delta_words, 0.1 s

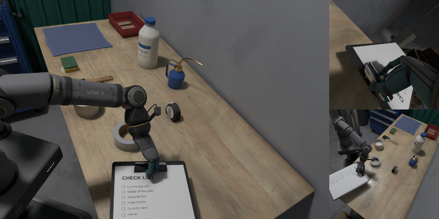R 22 610 370, 4 100 -8, 43 -9 -90, 27, tips 23 14 105, 17 56 105, -1 51 103. Camera 717, 8 70 71, 99 -11 0

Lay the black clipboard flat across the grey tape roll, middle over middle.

R left 27 up 1 away 3 ccw 10 close 14t496544480i500478492m505491496
